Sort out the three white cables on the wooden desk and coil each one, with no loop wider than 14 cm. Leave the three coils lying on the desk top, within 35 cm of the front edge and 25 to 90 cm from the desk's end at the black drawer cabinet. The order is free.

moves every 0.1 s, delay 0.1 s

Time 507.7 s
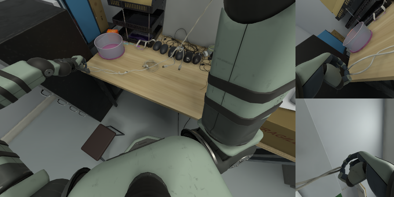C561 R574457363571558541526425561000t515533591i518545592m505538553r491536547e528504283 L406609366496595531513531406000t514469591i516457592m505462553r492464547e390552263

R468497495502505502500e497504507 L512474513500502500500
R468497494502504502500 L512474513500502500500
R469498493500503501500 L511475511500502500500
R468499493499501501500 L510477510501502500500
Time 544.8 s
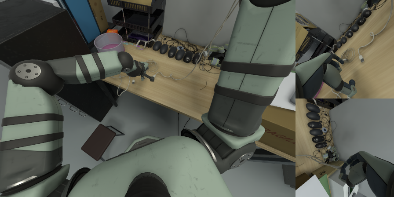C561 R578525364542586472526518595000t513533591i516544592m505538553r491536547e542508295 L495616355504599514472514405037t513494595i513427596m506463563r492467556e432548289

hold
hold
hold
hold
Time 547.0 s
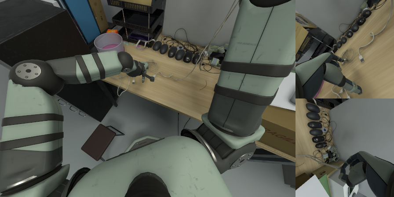C561 R578525364542586472526518595000t513533591i516544592m505538553r491536547e542508295 L495616355504599514472514405059t514509604i513413604m506463563r492467556e432548289

Lt499500500i500501500
L501500500500496497500t499496501i499504500
L503501501501491492500t500492501i500506500
L505502501501488489500t500489501i500507500
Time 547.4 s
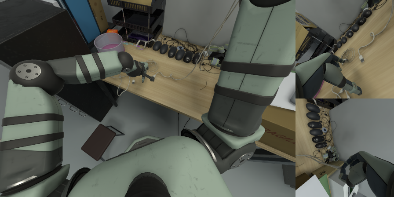C561 R578525364542586472526518595000t513533591i516544592m505538553r491536547e542508295 L496617355507599514477515404055t513508604i513419606m506463563r492467556e432549289

L505503500501488488500t500489500i500507499
L505503500501488488500t500489500i500507499
L504502501501488488500t500489500i500509500e498514503
L505502501502488488500t500489500i500510500e499515503
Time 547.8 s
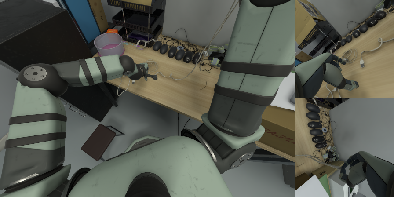C561 R578525364542586472526518595000t513533591i516544592m505538553r491536547e542508295 L499618356521596518498519402037t513495605i513428605m506463563r492467556e432554291

L505503501502487488500t500490500i500505500e501514503
L505503500501487488500i500504500e503513503
L505503500501488488500t500499500i500504500
L505503500501488489500t500502500i500502500
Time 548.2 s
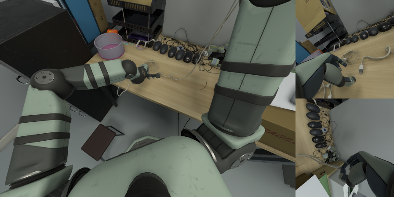C561 R578525364542586472526518595000t513533591i516544592m505538553r491536547e542508295 L501619357534591524519519404023t513484605i513435606m506463563r492467556e432559292

L505502501501488489500t500494499i500509499m500500499r500499499
L505503501501487488500t500498500i500501500m499500500
L505503500502487488500
L506503500502488488500i500497500
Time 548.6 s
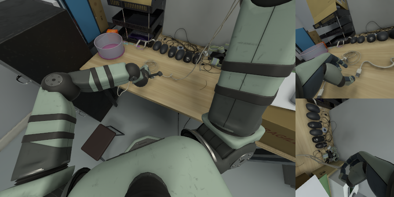C561 R578525364542586472526518595000t513533591i516544592m505538553r491536547e542508295 L504620358544584533540515409018t513482604i513441605m505463562r492466555e435564293

L505503500501488489500r500500501
L505503500501488489500
L506503500501487488500
L506503500501487488500
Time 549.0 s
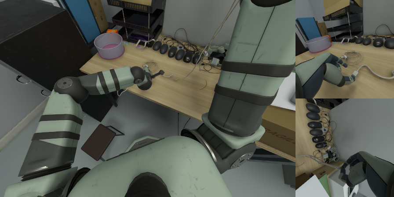C561 R578525364542586472526518595000t513533591i516544592m505538553r491536547e542508295 L507621359550576541555509417020t513483605i513438605m505463562r492466556e438568294

L506503500502488489500
L503502500501492492500
L501500499
hold
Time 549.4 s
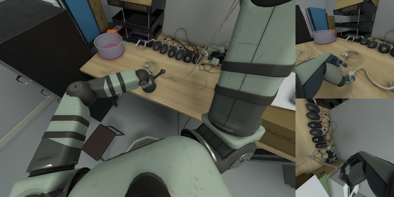C561 R578525364542586472526518595000t513533591i516544592m505538553r491536547e542508295 L509622360554567551569500428020t513483605i513438605m505463562r492466556e442574294

hold
L501505503501498500500
L502511507501497500500
L502514507500498500500
